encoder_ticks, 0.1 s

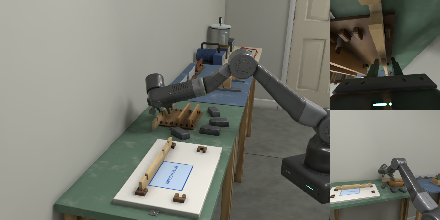R joints 28 63 44 -40 84 109, 565 -491 35, -41 -51 -75, 78 -63 0, 34. Torso joints 375. Base. Camera 1218 1062 673, -36 -86 -35, -92 39 1
2369,2763,2546,1589,3008,3287,34,375,0,0,2048

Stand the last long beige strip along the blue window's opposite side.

2370,2763,2548,1588,3005,3288,0,375,0,0,2048
